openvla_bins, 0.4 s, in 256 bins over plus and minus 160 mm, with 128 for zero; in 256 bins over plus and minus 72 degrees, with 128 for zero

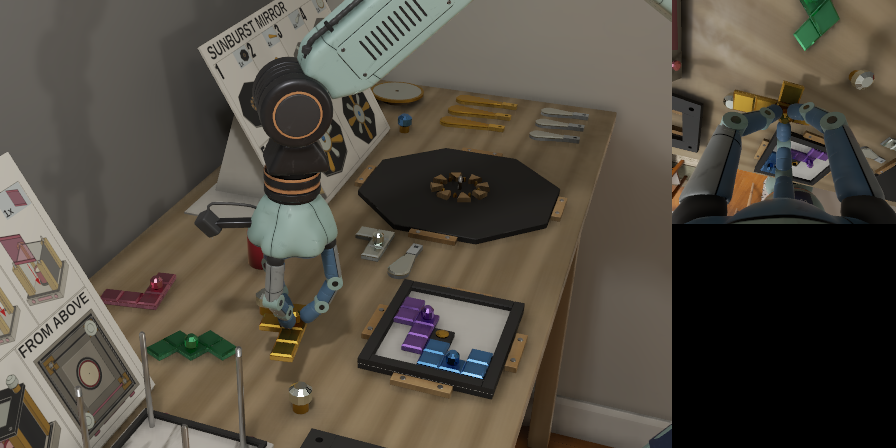R -49 98 1065, -2 88 48, 43 -43 80, 11, tips 0 -11 147, 11 7 147, -13 8 146. Base. Camera 671, 1 -88 -48

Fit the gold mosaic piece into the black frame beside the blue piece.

158 117 127 129 85 104 0 128 129 128 127 127 127 130 128 127 128 128 128
